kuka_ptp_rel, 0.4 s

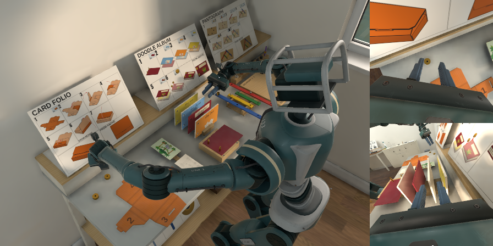R joints 83 39 -116 48 6 79 -114, 571 -201 119, -1 97 -26, 100 1 0, 28. L joints 104 57 -123 65 -58 52 -38, 600 435 107, 38 -24 -89, -56 -83 -2, 38. Torso joints 359. Base. Camera -209 847 1156, 48 -54 -69, -74 -67 1

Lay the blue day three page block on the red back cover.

R: PTP_REL {A1 -0.04, A2 -0.04, A3 0.01, A4 -0.07, A5 0.01, A6 0.03, A7 -0.02}
L: PTP_REL {A1 -4.39, A2 -1.32, A3 0.60, A4 -3.27, A5 1.56, A6 -3.03, A7 0.88}
